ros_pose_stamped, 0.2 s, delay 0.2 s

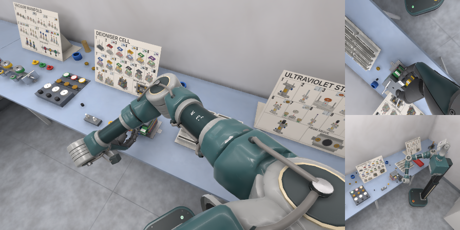R 496 -36 128, 61 -79 -9, -20 -4 -98, 25, tips 15 27 125, 24 67 125, 7 67 126, -10 40 66, -21 39 60. Base. Head -27 55. Camera 119 -33 718, 51 -26 -82, -45 -89 0
pose: {position: {x: 0.4963, y: -0.0357, z: 0.1284}, orientation: {x: -0.300, y: 0.676, z: -0.654, w: 0.159}}
gripper: {position: 0.0253}
thumb: {thumb_x: 0.0148, thumb_y: 0.0265, thumb_z: 0.1246}
index: {index_x: 0.0238, index_y: 0.0667, index_z: 0.1251}
middle: {middle_x: 0.0067, middle_y: 0.0670, middle_z: 0.1257}
ring: {ring_x: -0.0097, ring_y: 0.0399, ring_z: 0.0659}
little: {little_x: -0.0211, little_y: 0.0389, little_z: 0.0595}
base: {forward: 0.0000, left: 0.0000, turn_left: 0.000}
head: {pan: -0.468, tilt: 0.961}

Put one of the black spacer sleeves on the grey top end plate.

pose: {position: {x: 0.4969, y: -0.0372, z: 0.1753}, orientation: {x: -0.335, y: 0.752, z: -0.552, w: 0.134}}
gripper: {position: 0.0256}
thumb: {thumb_x: 0.0150, thumb_y: 0.0266, thumb_z: 0.1246}
index: {index_x: 0.0238, index_y: 0.0665, index_z: 0.1250}
middle: {middle_x: 0.0067, middle_y: 0.0669, middle_z: 0.1257}
ring: {ring_x: -0.0097, ring_y: 0.0398, ring_z: 0.0658}
little: {little_x: -0.0209, little_y: 0.0388, little_z: 0.0596}
